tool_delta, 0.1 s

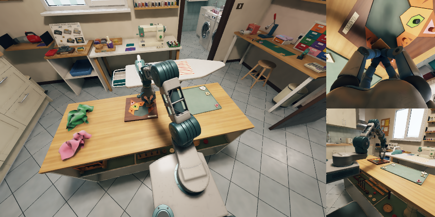R -116 676 617, 0 100 0, -18 0 98, 6, tips 0 -12 157, 14 0 157, 0 13 158, -12 0 157. Base. Camera 752, 0 78 62, 100 0 0

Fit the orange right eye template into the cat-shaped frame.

R527503509499500483494t500512494i485500492m499482490r511501495 B500500500
